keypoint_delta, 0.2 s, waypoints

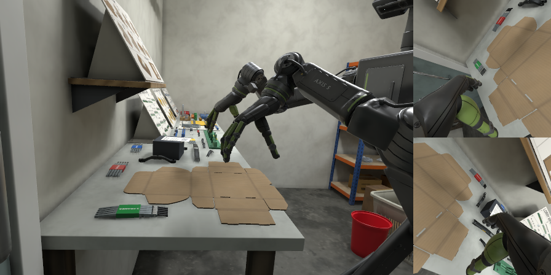R 81 148 973, 12 97 23, -99 13 -2, 96, tips 15 -12 123, 21 106 124, 4 106 125, -13 107 122, -28 104 102. L 113 152 593, 10 97 -22, 99 -10 3, 96, tips 15 12 123, 21 -106 124, 4 -106 125, -13 -107 122, -28 -104 102. Base. Camera 1144, 1 19 98, 100 -5 0

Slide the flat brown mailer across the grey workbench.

R499501501500499500500499500t500500500i500500500m500500500r500500500l500500500 L499500501500501500500501500 B494502518
